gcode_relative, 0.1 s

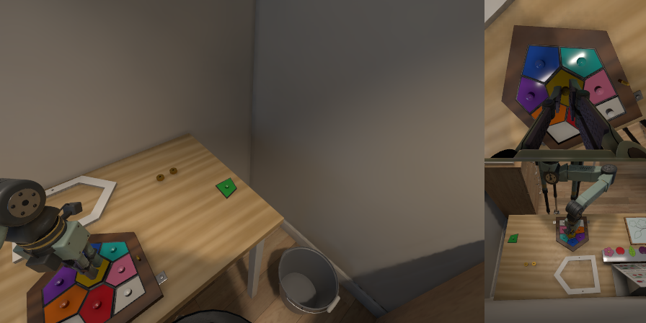R 538 229 44, 1 0 -100, -26 -97 0, 13. Base. Camera 234 -31 531, 70 -27 -66, -36 -93 0

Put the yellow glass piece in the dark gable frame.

G91 G1 X0.1 Y0.0 Z-2.1 A0.0 B0.0 C0.0 S7.2
